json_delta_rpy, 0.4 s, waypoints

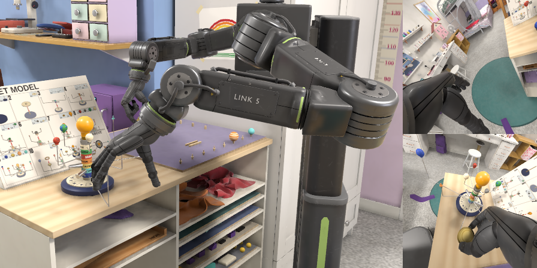R 417 -110 182, -45 5 -89, 81 45 -39, 15, tips 13 20 104, 13 56 105, 6 38 52, -9 36 47, -18 35 43. L 287 471 216, 0 0 -100, -99 -17 0, 81, tips 13 10 103, 18 -89 104, 3 -90 105, -11 -90 102, -24 -88 86. Base. Camera 57 1223 525, 13 -95 -27, -99 -14 2

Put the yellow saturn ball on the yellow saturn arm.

{"right": {"position": {"x": -5.3, "y": 6.2, "z": -1.8}, "rotation": {"roll": -0.2, "pitch": 0.6, "yaw": 0.0}, "grip": 0.00, "thumb": {"thumb_x": 1.0, "thumb_y": 13.8, "thumb_z": -3.1}, "index": {"index_x": 1.8, "index_y": -14.3, "index_z": -3.9}, "middle": {"middle_x": 0.0, "middle_y": 0.0, "middle_z": -0.1}, "ring": {"ring_x": -0.2, "ring_y": 0.2, "ring_z": -0.3}, "little": {"little_x": 0.6, "little_y": -1.0, "little_z": 0.8}}, "left": {"position": {"x": -0.3, "y": -0.3, "z": 0.2}}}
